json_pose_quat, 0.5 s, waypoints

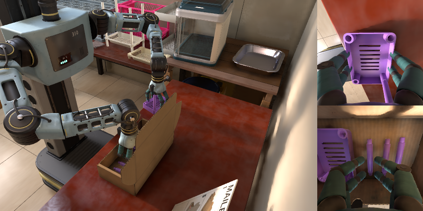R 498 -129 646, 0 0 -100, 1 -100 0, 18, tips 19 -18 130, 19 16 130, -19 17 130, -19 -17 130. L 404 239 633, 0 -1 -100, 96 -26 0, 83, tips 19 49 131, 19 -50 132, -19 -50 131, -19 49 132. Base. Camera 868 -600 1352, -38 70 -61, 87 49 2
{"right": {"position": [0.498, -0.129, 0.646], "rotation": [0.001, -1.000, -0.004, -0.002], "gripper": 0.018, "thumb": [0.019, -0.018, 0.130], "index": [0.019, 0.016, 0.130], "middle": [-0.019, 0.017, 0.130], "ring": [-0.019, -0.017, 0.130]}, "left": {"position": [0.404, 0.239, 0.633], "rotation": [0.003, 0.795, 0.607, -0.004], "gripper": 0.083, "thumb": [0.019, 0.049, 0.131], "index": [0.019, -0.050, 0.132], "middle": [-0.019, -0.050, 0.131], "ring": [-0.019, 0.049, 0.132]}, "base": [0.000, 0.000, 0.000]}

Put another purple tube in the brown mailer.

{"right": {"position": [0.477, -0.106, 0.734], "rotation": [0.053, -0.997, -0.044, -0.043], "gripper": 0.038, "thumb": [0.019, -0.027, 0.131], "index": [0.019, 0.027, 0.131], "middle": [-0.019, 0.027, 0.131], "ring": [-0.019, -0.027, 0.131]}, "left": {"position": [0.402, 0.239, 0.628], "rotation": [0.003, 0.797, 0.604, -0.007], "gripper": 0.068, "thumb": [0.019, 0.013, 0.126], "index": [0.019, 0.005, 0.119], "middle": [-0.019, 0.006, 0.117], "ring": [-0.019, -0.006, 0.119]}}
